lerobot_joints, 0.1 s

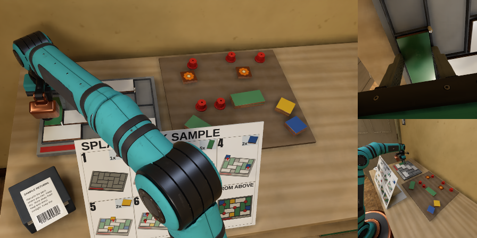R joints -23 26 79 0 74 -147, 839 337 37, 2 1 -100, -17 -99 -1, 49. Base. Camera 111 231 884, 54 -24 -81, -32 -95 6
{"j1.pos": -23.3, "j2.pos": 25.5, "j3.pos": 78.7, "j4.pos": 0.3, "j5.pos": 74.4, "j6.pos": -147.0, "grip.pos": 45, "forward.pos": 0.0, "left.pos": 0.0, "turn_left.pos": 0.0}

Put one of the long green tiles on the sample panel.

{"j1.pos": -23.4, "j2.pos": 25.8, "j3.pos": 78.4, "j4.pos": -0.2, "j5.pos": 75.2, "j6.pos": -146.7, "grip.pos": 37, "forward.pos": 0.0, "left.pos": -0.2, "turn_left.pos": 0.0}
